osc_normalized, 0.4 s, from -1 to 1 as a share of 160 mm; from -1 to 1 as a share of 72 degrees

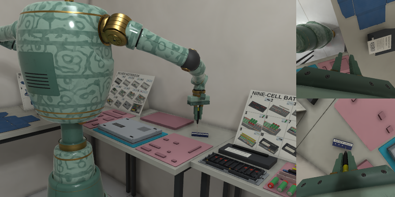R 453 -475 105, 0 -2 -100, -66 75 -1, 14. L 264 386 199, 1 0 -100, 76 64 1, 22. Base. Camera -842 -786 506, 88 42 -22, 43 -90 1

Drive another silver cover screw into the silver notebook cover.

[-0.004, -0.002, 0.008, 0.000, 0.000, 0.000, 0.99, 0.000, 0.000, 0.000, 0.000, 0.000, 0.000, 0.60, 0.000, 0.000, 0.000]
